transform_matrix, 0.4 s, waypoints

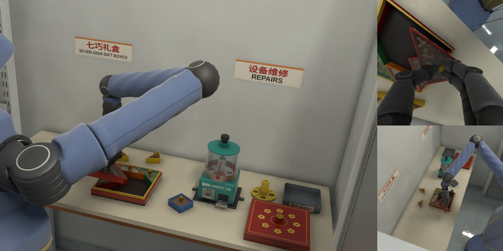R 632 -38 129, -7 9 -99, -67 73 11, 2, tips 0 -14 176, 15 10 177, -15 12 178. Base. Camera -620 -935 1012, 84 36 -41, 42 -90 8
matrix: -0.736 -0.674 -0.066 0.632 -0.677 0.730 0.091 -0.038 -0.013 0.112 -0.994 0.129; gripper: 0.002; thumb: 0.000 -0.014 0.176; index: 0.015 0.010 0.177; middle: -0.015 0.012 0.178
base: 0.000 0.000 0.000

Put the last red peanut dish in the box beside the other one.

matrix: -0.748 -0.660 -0.067 0.638 -0.664 0.743 0.085 -0.128 -0.006 0.109 -0.994 0.115; gripper: 0.000; thumb: 0.000 -0.010 0.174; index: 0.015 0.008 0.176; middle: -0.015 0.007 0.176
